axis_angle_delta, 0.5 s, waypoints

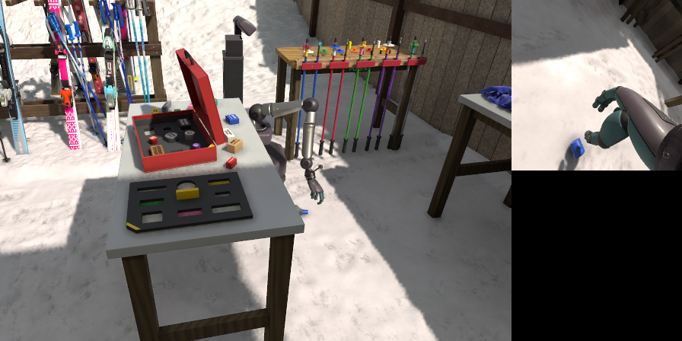R 393 -401 126, -3 -1 -100, 48 -88 -1, 48, tips 15 15 125, 24 78 125, 6 78 125, -10 40 66, -22 39 59. Base. Camera -207 -2204 1471, 10 85 -52, 99 -10 3

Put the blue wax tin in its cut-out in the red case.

position: -3.3 1.9 -5.9; rotation: -0.04 0.12 -0.99 35.9; gripper: 4.8; thumb: 0.0 0.1 0.0; index: 0.0 0.0 0.0; middle: 0.0 0.0 0.0; ring: 0.0 0.0 0.0; little: 0.0 0.0 0.0
base: 0.0 0.0 0.0
